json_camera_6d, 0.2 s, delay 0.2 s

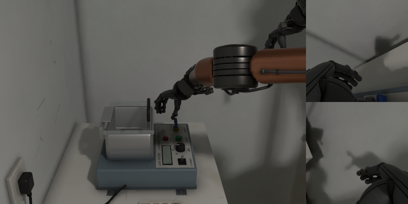R 408 -155 1138, 1 91 42, -34 -39 85, 81, tips 13 -10 103, 18 89 104, 3 90 105, -11 90 102. L 52 41 1193, -18 88 44, 60 45 -66, 36, tips 18 -17 104, 18 -66 105, 3 -66 105, -10 -66 102. Camera 1501, -1 -91 -42
{"right": {"position": [0.408, -0.155, 1.138], "rotation": [-0.939, 0.150, -0.310, -0.345, -0.390, 0.854], "gripper": 0.081, "thumb": [0.013, -0.010, 0.103], "index": [0.018, 0.089, 0.104], "middle": [0.003, 0.090, 0.105], "ring": [-0.011, 0.090, 0.102]}, "left": {"position": [0.052, 0.041, 1.193], "rotation": [0.779, -0.146, 0.610, 0.601, 0.449, -0.661], "gripper": 0.036, "thumb": [0.018, -0.017, 0.104], "index": [0.018, -0.066, 0.105], "middle": [0.003, -0.066, 0.105], "ring": [-0.010, -0.066, 0.102]}}

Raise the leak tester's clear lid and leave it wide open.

{"right": {"position": [0.409, -0.154, 1.138], "rotation": [-0.938, 0.150, -0.311, -0.346, -0.390, 0.853], "gripper": 0.081, "thumb": [0.013, -0.010, 0.103], "index": [0.018, 0.089, 0.104], "middle": [0.003, 0.090, 0.105], "ring": [-0.011, 0.090, 0.102]}, "left": {"position": [0.055, -0.011, 1.163], "rotation": [0.629, -0.347, 0.695, 0.760, 0.462, -0.457], "gripper": 0.041, "thumb": [0.014, -0.013, 0.105], "index": [0.018, -0.065, 0.106], "middle": [0.003, -0.066, 0.105], "ring": [-0.010, -0.066, 0.102]}}
